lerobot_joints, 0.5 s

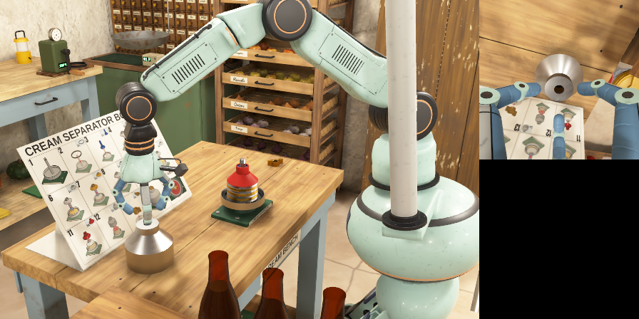R joints -46 41 77 -7 57 -25, 406 429 943, 0 0 -100, 26 97 0, 59, tips 0 -37 139, 33 18 139, -32 18 139. Torso joints 276. Base. Camera -255 1167 1480, 46 -80 -39, -87 -50 0
{"j1.pos": -45.9, "j2.pos": 41.1, "j3.pos": 76.6, "j4.pos": -7.1, "j5.pos": 57.0, "j6.pos": -25.4, "grip.pos": 41, "thumb_x.pos": 0.0, "thumb_y.pos": -37.4, "thumb_z.pos": 138.7, "index_x.pos": 32.5, "index_y.pos": 18.4, "index_z.pos": 138.6, "middle_x.pos": -32.1, "middle_y.pos": 18.4, "middle_z.pos": 138.7, "t1.pos": 276.4, "forward.pos": 0.0, "left.pos": 0.0, "turn_left.pos": 0.0}

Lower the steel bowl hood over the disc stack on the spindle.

{"j1.pos": -45.8, "j2.pos": 42.6, "j3.pos": 77.5, "j4.pos": -7.3, "j5.pos": 54.6, "j6.pos": -25.1, "grip.pos": 42, "thumb_x.pos": 0.0, "thumb_y.pos": -36.8, "thumb_z.pos": 138.8, "index_x.pos": 32.8, "index_y.pos": 18.7, "index_z.pos": 138.7, "middle_x.pos": -32.3, "middle_y.pos": 18.6, "middle_z.pos": 138.8, "t1.pos": 276.4, "forward.pos": -0.2, "left.pos": -0.1, "turn_left.pos": 0.0}
